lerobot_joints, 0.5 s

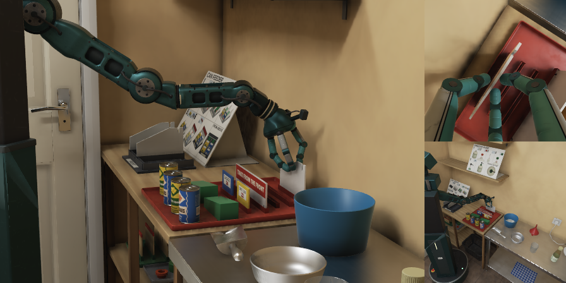R joints 58 50 43 5 -37 150, 423 -596 99, -3 -41 -91, -80 56 -23, 19, tips 0 -18 152, 15 9 152, -15 9 152. Torso joints 723. Base. Camera -1314 -1400 587, 83 51 -22, 52 -85 1
{"j1.pos": 57.6, "j2.pos": 49.9, "j3.pos": 43.1, "j4.pos": 5.1, "j5.pos": -36.6, "j6.pos": 149.5, "grip.pos": 13, "thumb_x.pos": 0.0, "thumb_y.pos": -18.0, "thumb_z.pos": 152.3, "index_x.pos": 15.0, "index_y.pos": 8.7, "index_z.pos": 152.2, "middle_x.pos": -15.4, "middle_y.pos": 8.9, "middle_z.pos": 152.3, "t1.pos": 722.9, "forward.pos": 0.0, "left.pos": 0.0, "turn_left.pos": 0.0}

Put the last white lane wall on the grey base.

{"j1.pos": 57.6, "j2.pos": 50.0, "j3.pos": 43.0, "j4.pos": 5.1, "j5.pos": -36.5, "j6.pos": 149.5, "grip.pos": 0, "thumb_x.pos": 0.0, "thumb_y.pos": -10.9, "thumb_z.pos": 152.8, "index_x.pos": 7.8, "index_y.pos": 3.8, "index_z.pos": 152.5, "middle_x.pos": -6.9, "middle_y.pos": 3.9, "middle_z.pos": 152.6, "t1.pos": 722.9, "forward.pos": -0.3, "left.pos": 0.0, "turn_left.pos": 0.0}
